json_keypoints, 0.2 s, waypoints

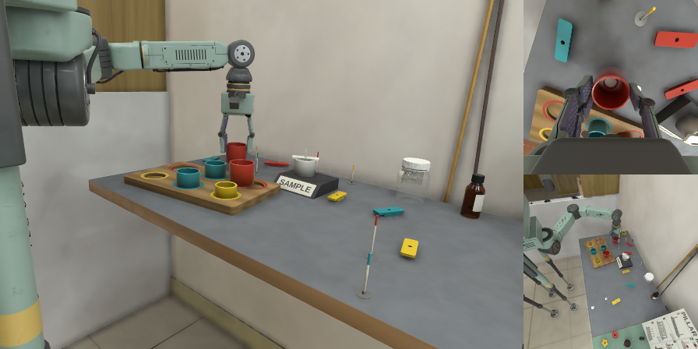R 755 57 67, 0 0 -100, 50 -87 0, 57. Base. Camera -43 -545 273, 81 52 -27, 55 -83 6
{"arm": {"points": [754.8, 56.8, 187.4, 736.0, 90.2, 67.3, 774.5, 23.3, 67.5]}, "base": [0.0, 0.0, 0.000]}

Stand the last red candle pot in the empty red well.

{"arm": {"points": [717.1, 75.6, 202.4, 699.8, 105.8, 82.3, 734.8, 45.0, 82.5]}, "base": [-0.1, 0.1, 0.000]}
